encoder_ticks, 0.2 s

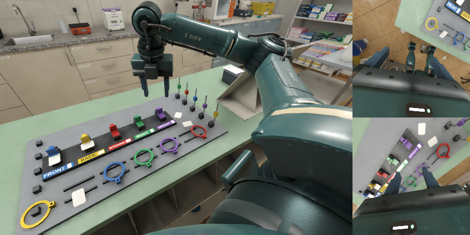R joints 98 59 -81 103 -89 105 89, 458 -312 201, 8 -8 -99, -71 -70 0, 56. L joints 124 52 -94 114 119 -102 65, 362 206 285, 0 0 -100, 0 -100 0, 110. Torso joints 367. Base. Head -43 40. Camera 91 -58 465, 56 -52 -64, -68 -73 0
3162,2725,1129,3221,1036,3237,3056,56,3464,2638,982,3343,3405,882,2783,110,367,0,0,2048,1558,2503

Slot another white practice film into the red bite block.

3158,2727,1127,3218,1032,3234,3033,53,3464,2638,982,3343,3405,882,2783,110,367,0,0,2048,1560,2503
